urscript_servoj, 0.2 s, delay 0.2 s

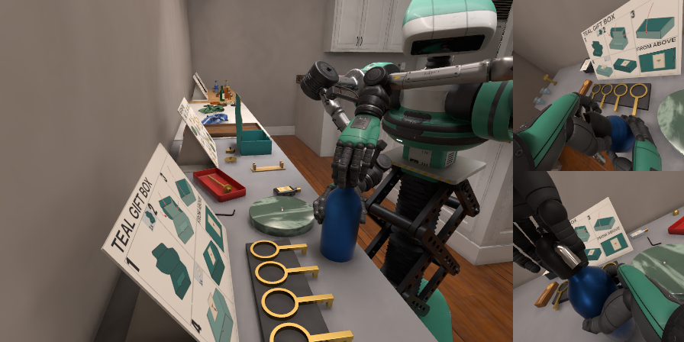R joints 110 1 -130 107 -163 79 24, 520 114 906, 60 68 -42, 76 -65 1, 77, tips 15 1 124, 21 92 125, 4 94 125, -12 94 121, -28 91 109. L joints -56 143 71 113 71 -85 100, 516 106 1010, 1 0 -100, -92 -40 -1, 56, tips 18 -19 125, 22 -82 126, 3 -98 125, -13 -70 122, -28 -72 109. Torso joints 233. Base. Camera 996 523 1256, -47 -80 -37, -86 50 1
servoj([1.9119, 0.0153, -2.2721, 1.8627, -2.8455, 1.3732, 0.4221]) # right
rq_move(50) # right
set_thumb([0.015, 0.001, 0.124]) # right
set_index([0.021, 0.092, 0.125]) # right
set_middle([0.004, 0.094, 0.125]) # right
set_ring([-0.012, 0.094, 0.121]) # right
set_little([-0.028, 0.091, 0.109]) # right
servoj([-0.9780, 2.4980, 1.2411, 1.9658, 1.2333, -1.4803, 1.7381]) # left
rq_move(107) # left
set_thumb([0.018, -0.019, 0.125]) # left
set_index([0.022, -0.082, 0.126]) # left
set_middle([0.003, -0.098, 0.125]) # left
set_ring([-0.013, -0.070, 0.122]) # left
set_little([-0.028, -0.072, 0.109]) # left
set_torso([0.233])
set_base([0.000, 0.000, 0.0000])

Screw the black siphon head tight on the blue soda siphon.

servoj([1.9125, 0.0228, -2.2739, 1.8652, -2.8494, 1.3639, 0.4271]) # right
rq_move(91) # right
set_thumb([0.018, 0.047, 0.117]) # right
set_index([0.019, 0.064, 0.124]) # right
set_middle([0.005, 0.082, 0.124]) # right
set_ring([-0.011, 0.087, 0.122]) # right
servoj([-0.9198, 2.3858, 1.1732, 2.0334, 1.2302, -1.2428, 1.4455]) # left
rq_move(255) # left
set_thumb([0.019, -0.059, 0.109]) # left
set_index([0.021, -0.055, 0.120]) # left
set_middle([0.005, -0.083, 0.125]) # left
set_ring([-0.013, -0.082, 0.122]) # left
set_little([-0.028, -0.084, 0.109]) # left
set_base([0.000, 0.000, -0.0001])
